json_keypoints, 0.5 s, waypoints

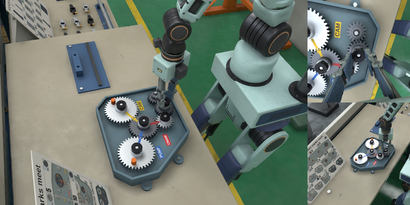R 298 -32 101, 0 -1 -100, -91 -42 0, 31. Base. Camera 605 551 828, -27 -60 -75, -94 34 7
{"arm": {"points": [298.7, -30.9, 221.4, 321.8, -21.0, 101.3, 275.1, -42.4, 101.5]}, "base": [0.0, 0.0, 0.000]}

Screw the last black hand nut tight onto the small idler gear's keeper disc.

{"arm": {"points": [298.5, -31.0, 221.4, 328.5, -17.9, 101.3, 268.5, -45.4, 101.5]}}
